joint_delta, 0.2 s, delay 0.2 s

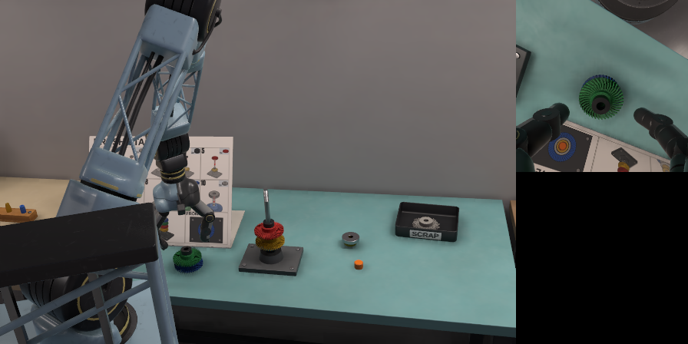R joints 49 39 37 123 -46 32 -69, 568 -173 87, 0 0 -100, -2 100 0, 82, tips 0 -54 176, 30 119 162, 0 52 178, -30 124 157. Torso joints 553. Camera -808 -191 975, 88 -12 -47, -18 -98 -8

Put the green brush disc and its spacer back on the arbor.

R465533455495463464532501t500500500i500505494m500500500r500501500
